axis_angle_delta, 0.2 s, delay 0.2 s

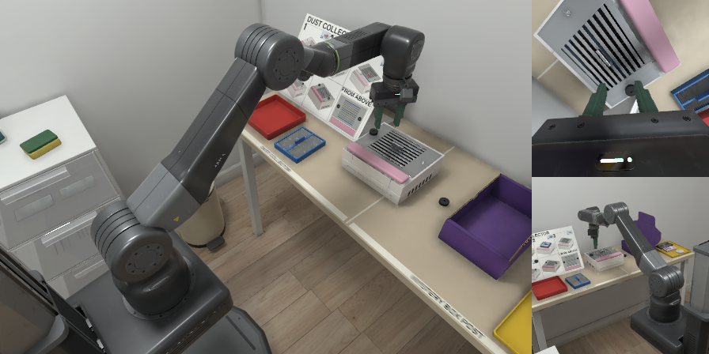R 778 -97 146, 0 -1 -100, -79 61 0, 43. Camera 25 -478 765, 43 55 -72, 73 -68 -7

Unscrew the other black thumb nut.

position: 0.5 3.8 -0.9; rotation: 0.04 0.02 -1.00 10.9
